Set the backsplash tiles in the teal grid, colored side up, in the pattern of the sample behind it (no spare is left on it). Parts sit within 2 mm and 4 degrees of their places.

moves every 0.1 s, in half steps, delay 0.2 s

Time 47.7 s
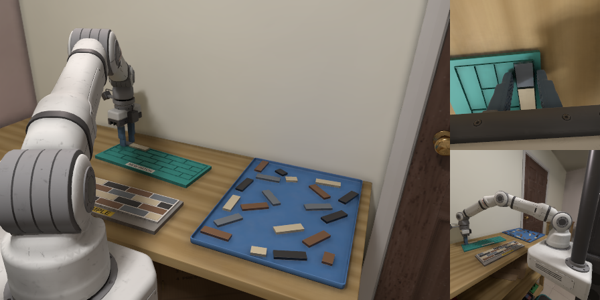C525 R421632546500600500549500587031e430539459

R500488500
R502478499
R510472493500508500500
R521476485500518500500
R539478475500526500500
R555480464500530500500
R572484452498534501500
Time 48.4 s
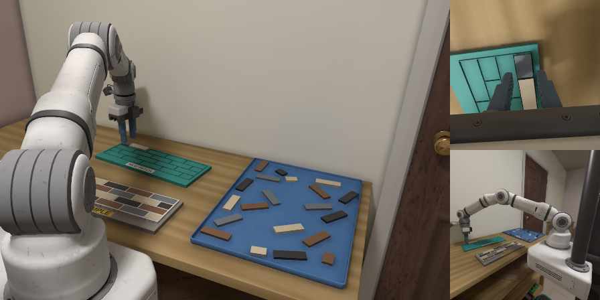C525 R423627544500600500554500584031e431535458

R585488443498536501500
R591492439500536500500
R592494436500534500500
R593498438500534500500
R593500438500534500500
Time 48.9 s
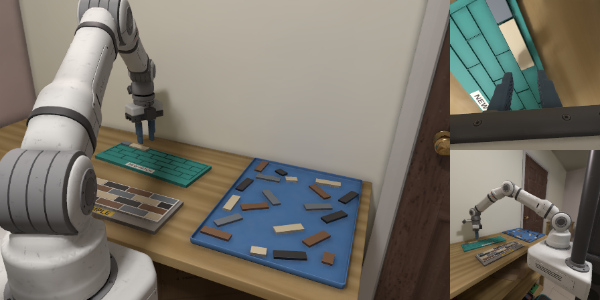C525 R442624532500600500577500564031e441520452

R595500436500534500500
R595498436500534500500
R596498438499534498500
R593500438499534498500
R593500438500534500500
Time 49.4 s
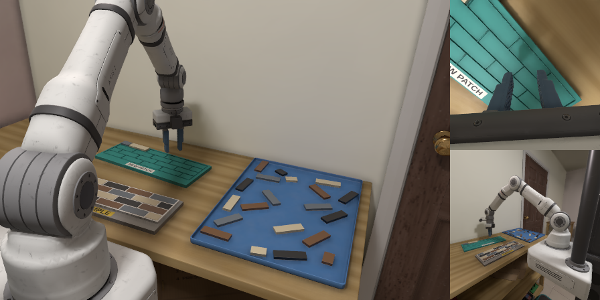C525 R466624517499600501592500538031e454509443

R595498436500536500500
R595498436498536501500
R593500438497534500500
R593500438499534498500
R595500436499534498500
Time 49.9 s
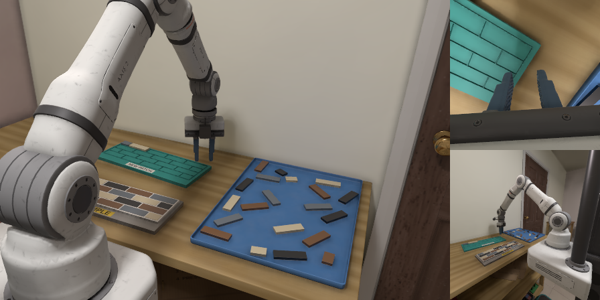C525 R491623501499600500600501508031e467504435

R596498438500534500500
R595500436500534500500
R593500438500534500500
R593500438499534498500
R596500438499536498500
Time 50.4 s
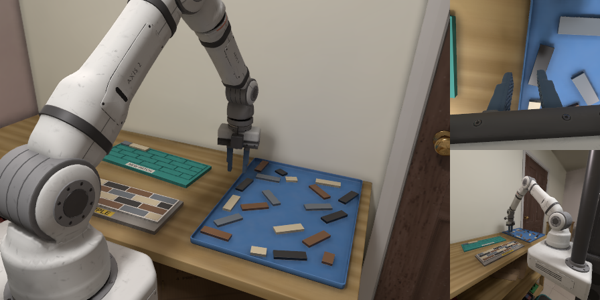C525 R515624485500600500597501477031e480502427

R595500436500536500500
R595500436500534500500
R595500436500534500500
R594504439499534498500
R594508439499534498500
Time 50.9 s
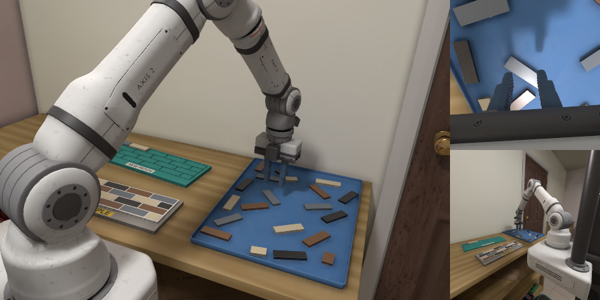C525 R540624470499600500586501448031e493503419

R591510439499534498500
R585510441500534500500
R575510450500534500500
R560510460500534500500
R542508473499528498500
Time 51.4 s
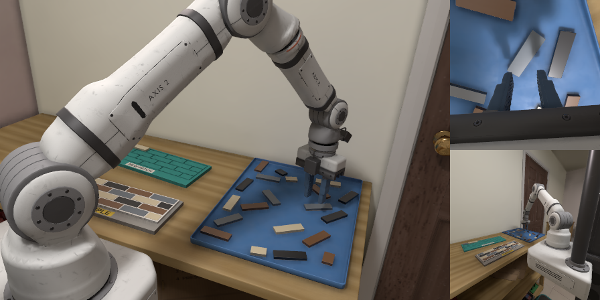C525 R564625454500600500566500425031e505509411

R525506483500520497500
R511502492502512499500
R503500498500504500500
hold
hold
